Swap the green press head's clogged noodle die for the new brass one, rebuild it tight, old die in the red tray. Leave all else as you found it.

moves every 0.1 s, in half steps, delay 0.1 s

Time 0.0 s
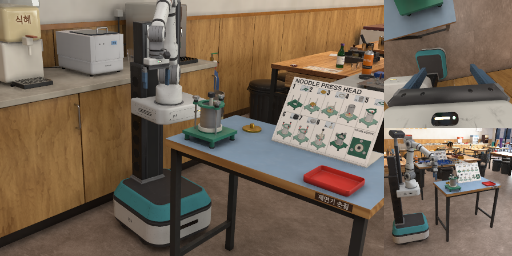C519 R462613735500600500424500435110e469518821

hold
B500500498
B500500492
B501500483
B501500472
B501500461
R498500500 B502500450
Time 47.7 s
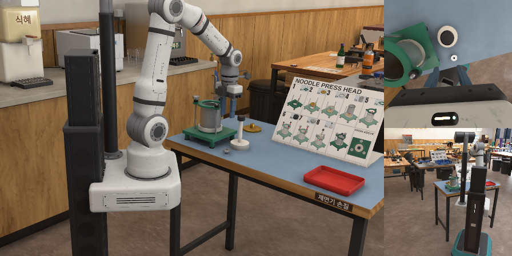C519 R536623671500600500555500416044e477519616

R493448564500606500500
R494472570499616502500
R496482571500618500500
R494488570500618500500
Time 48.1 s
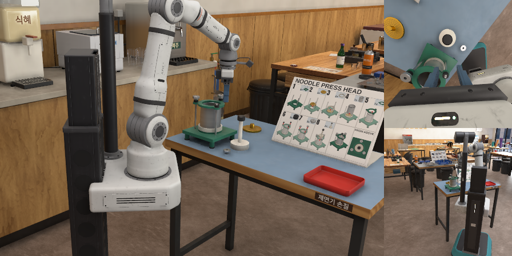C519 R534612684500600499482499402044e477519618

R494488570500616500500
R494486570500618500500
R494486570501618498500
R492486569501618498500
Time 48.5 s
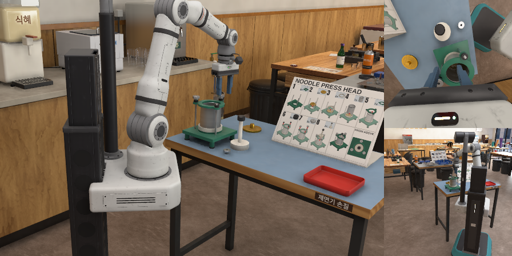C519 R533610699500600499414499448044e481522626

R493488567501614498500
R495490558500600500500
R496490546500578500500
R498494526501546498500
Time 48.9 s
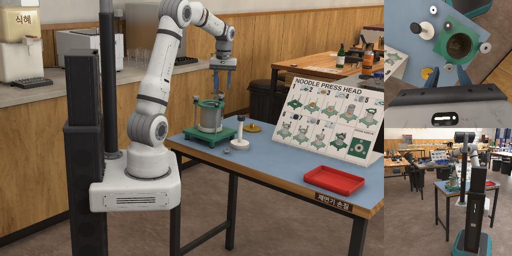C519 R531607713500600499404500527044e484525636

hold
R498500499502502501500
hold
R500500500
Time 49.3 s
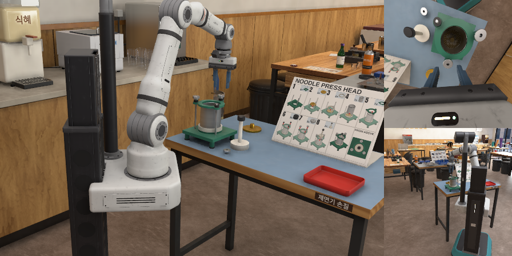C519 R531607714500600500406500534044e484525637

hold
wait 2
R500510500
R500522500
R500536500
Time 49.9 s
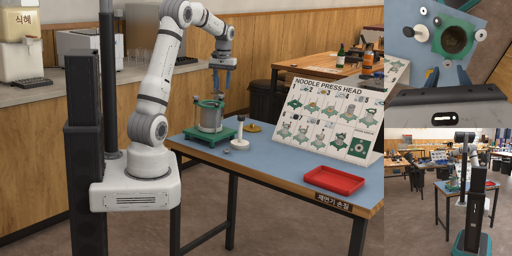C519 R531608714500600500406500534044e485526637

R500542500
R500536500
R500526500500500500460
R500514500501500498460
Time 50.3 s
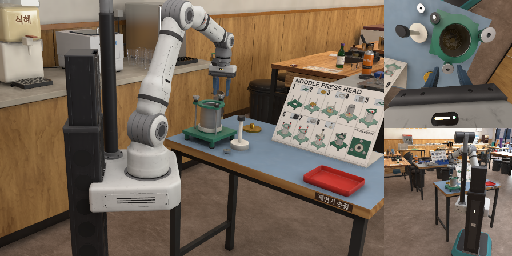C519 R531616714500600500406500534044e486527639

R500508500500500500460
R498502499500500500462
hold
hold
